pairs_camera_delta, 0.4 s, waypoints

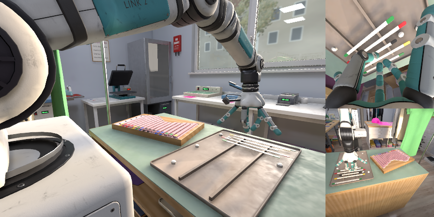R 353 79 660, 5 99 16, 76 -14 63, 17, tips 0 -16 147, 112 -36 130, 9 14 147, -10 13 147, -110 -36 132. Base. Camera 299, -2 -98 -21

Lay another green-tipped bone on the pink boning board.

position x=-26 y=+50 z=-42 rotation rx=+0.0 ry=-0.1 rz=+0.0 grip=-1 thumb thumb_x=+0 thumb_y=+0 thumb_z=+0 index index_x=+3 index_y=-1 index_z=-2 middle middle_x=+0 middle_y=+0 middle_z=+0 ring ring_x=+0 ring_y=+0 ring_z=-1 little little_x=-3 little_y=-1 little_z=-3 | base forward=+0 left=+0 turn_left=+0.0
